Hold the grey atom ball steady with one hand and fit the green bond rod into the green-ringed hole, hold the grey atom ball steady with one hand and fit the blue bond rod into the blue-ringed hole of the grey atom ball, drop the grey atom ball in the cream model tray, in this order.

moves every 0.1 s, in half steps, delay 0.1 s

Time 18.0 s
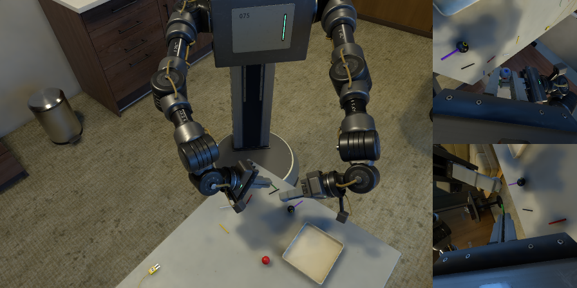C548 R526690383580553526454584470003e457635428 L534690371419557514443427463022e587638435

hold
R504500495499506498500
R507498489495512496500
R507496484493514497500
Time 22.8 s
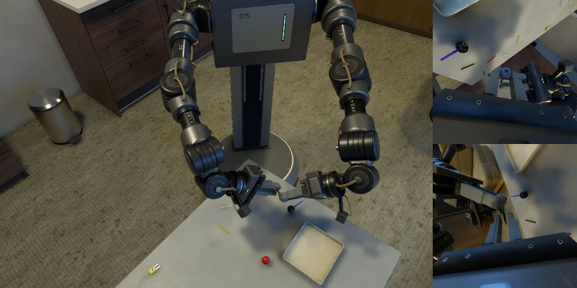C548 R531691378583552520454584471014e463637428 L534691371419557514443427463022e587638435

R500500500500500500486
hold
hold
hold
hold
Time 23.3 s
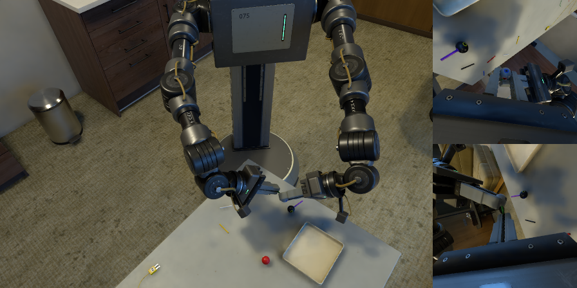C548 R531691377583552520454584471003e463637428 L534691371419557514443427463022e587638435

hold
R501500502500498500500
R500500500501496502500
R500500500503494501500
R502500499503494501500
R501500497501494502500
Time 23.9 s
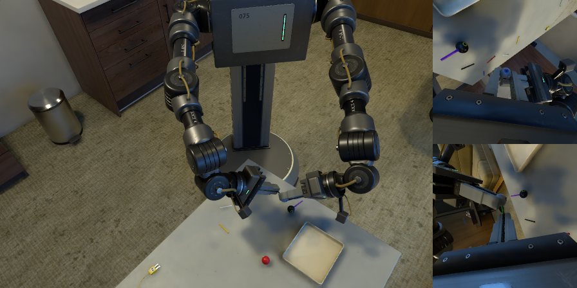C548 R531691377582553522454584471003e466636428 L534691371419557514443427463022e587638435

R501498497502494503500
R502498496
R506500494
R507500491
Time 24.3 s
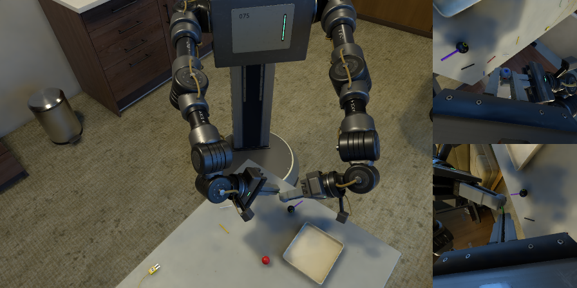C548 R531690377580553526454584470003e471635428 L534691370419557513443427463022e587638435

R507500489
R507500489
R507500491
hold
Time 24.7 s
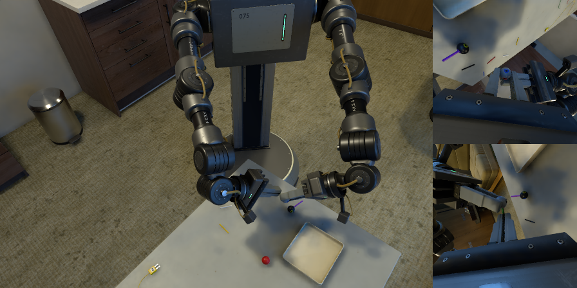C548 R532690376580553527454584470003e474636428 L535691370419557513443427463022e587638435

hold
hold
R500500500
R498500504
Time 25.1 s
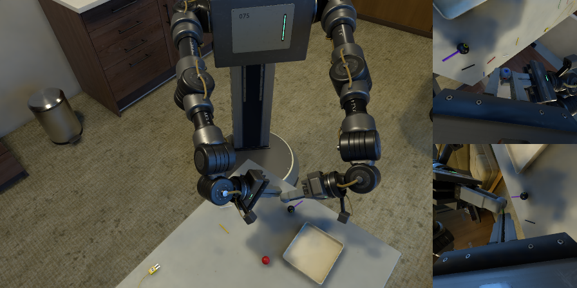C548 R532690375580553527454584470003e475636428 L535691370419557513443427463022e587638435

R496500505
R495500508
hold
hold
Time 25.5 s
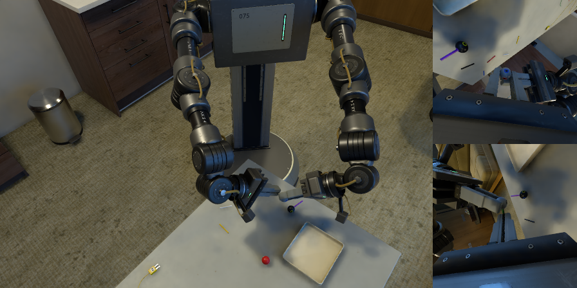C548 R532690376580554526454584470003e472635428 L534691371419557514443427463022e587638435

R499500503500498500500
hold
hold
L503500498500500500514
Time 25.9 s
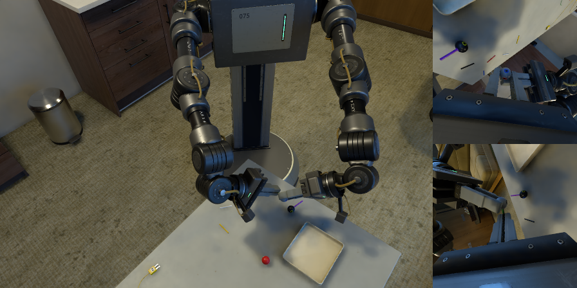C548 R531690376580554526454584470003e472635428 L534691371419557514443427463022e587638435

L503500498500500500509
hold
hold
hold
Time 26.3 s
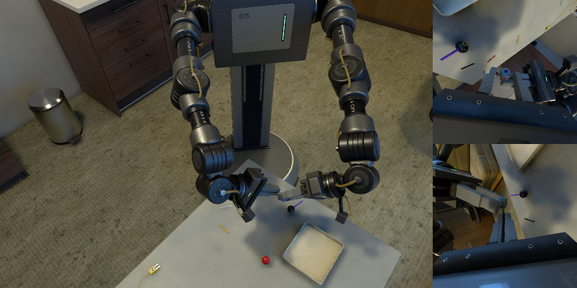C548 R531691377580554526454584470003e472635428 L534691371419556514443427463036e587638435

hold
hold
hold
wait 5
Le516492495
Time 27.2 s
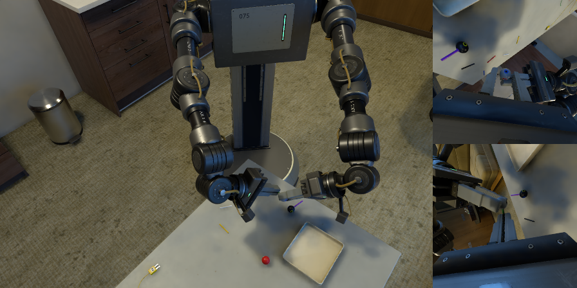C548 R531690377580554526454584470003e472635428 L534691371419557514443427463031e587638435

hold
L499500498497496499500e531486500
L499502498496492498500e545478494
L499502498491488493500
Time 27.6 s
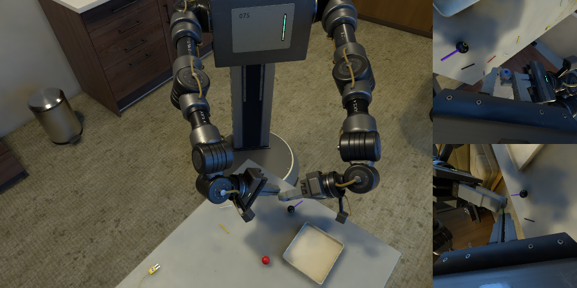C548 R531690377580554526454584470003e472635428 L534691371419557513443427463031e590637435

L498502501485482490500
L498500501480476486500
L502498499479474485500e588506515
L502500499479472485500
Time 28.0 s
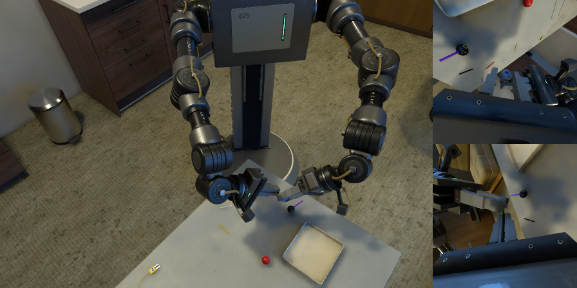C548 R531691377580553526454584470003e472635428 L533692370422562497443427462031e607633435

L501502497476472484500
L501500497477472486500
L501500497477472486500
L501502497479472485500
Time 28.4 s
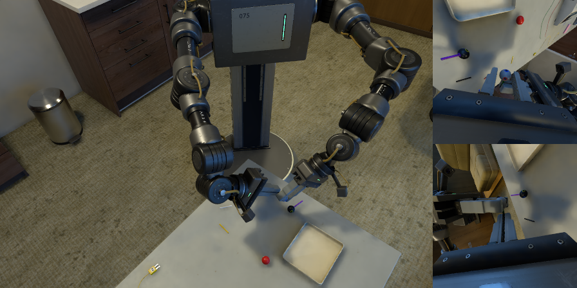C548 R531690377580553526454584470003e472635428 L534692370432568472443427463031e620635438

L501500495477472486500
L500500496477472486500
L501500497480472486500
L502500499481474488500
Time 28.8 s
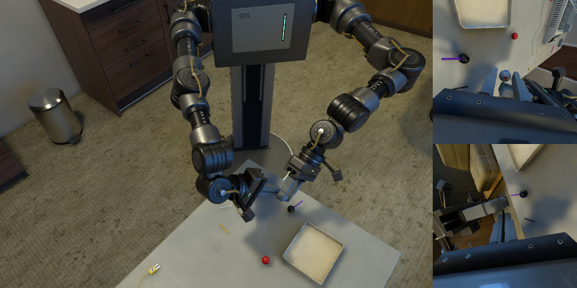C548 R531690377580553526454584470003e472635428 L534692369447568449443427463031e622636439

L502500499485480490500
L502500499489488493500
L502498499
hold
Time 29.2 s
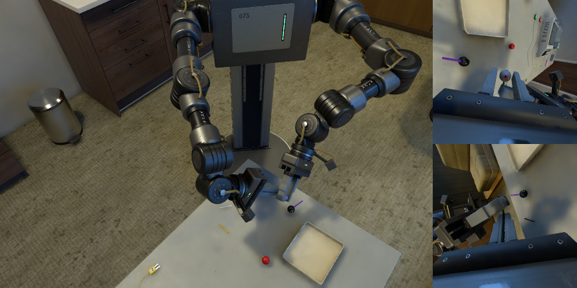C548 R531690377580553526454584470003e472635428 L534692369460565435443427463031e620637438

hold
L500500500500500500469
hold
hold
hold
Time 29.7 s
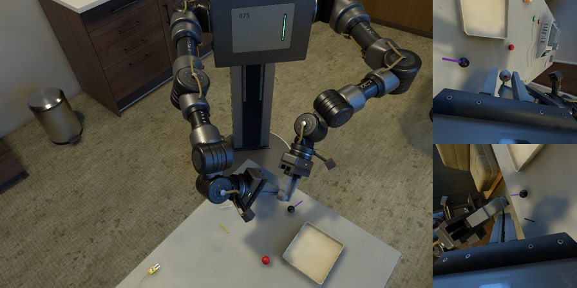C548 R531690377580554526454584470003e472635428 L534691369461564434443427463022e620637438

hold
hold
R500500500500500500514
R500500500500500500513
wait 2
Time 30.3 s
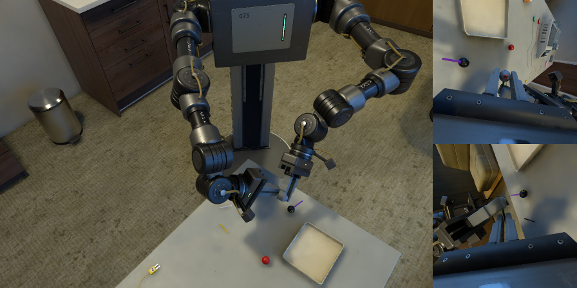C548 R531691377580554526454584470013e472635428 L534692369461564434443427463022e620637438

hold
hold
R492494498
R484488496
R475484497497500502500e484484496
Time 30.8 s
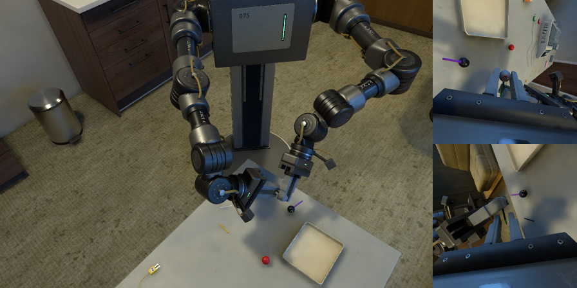C548 R530690376580554526454584470016e471635428 L534692369461564434443427463022e620637438

R469486500494502506500e475480497 L498498501500504500500
R470494509490504511500e454480497 L497500502500512500500
R476506522487502517500e424488501 L495500503500520500500
R479510531483502522500 L494502506501530502500
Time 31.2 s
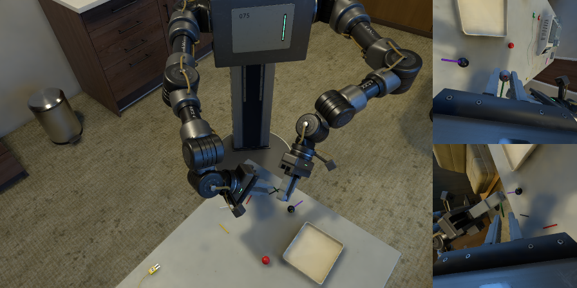C548 R525688377578559522449579467016e465631428 L534692369457564436441427466022e620637438

R478510534479502524500 L492502507501536502500
R478508534475504524500 L492502507499538503500
R483512534475504524500 L492500507499540503500
R483512534477504523500 L493500509499540503500
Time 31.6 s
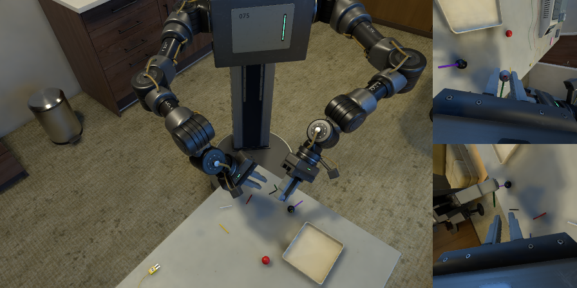C548 R521691384566574510436563457016e445634430 L532692370442564449435426482022e624637439

R484514535479504524500 L493500509499538503500
R484514535479504524500 L493502509501538502500
R484514535478504525500 L493502509501538502500
R483512534477504523500 L493502509500538500500
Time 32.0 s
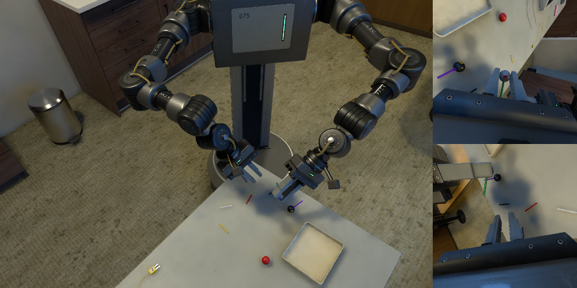C548 R517693391552585495425544451016e435636433 L531692372429563468433425501022e623636439

R483512534477504523500 L493502509500538500500
R481512535479504524500 L496500509501538502500
R481512535479504524500e505480497 L496502509499540503500
R484516535480504521500e507470496 L496502509499540503500
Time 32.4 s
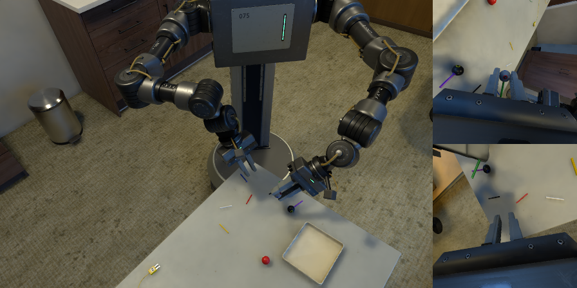C548 R514696398537591479417522448016e432634434 L530693374422562488437425519022e617634437

R481520535482504520500e510464494 L496502509501538502500
R478524534486502515500 L496502509500536500500
R480528533489502513500e510486494 L496502509500534500500
R486528527493500509500e507490496 L497500507500526500500
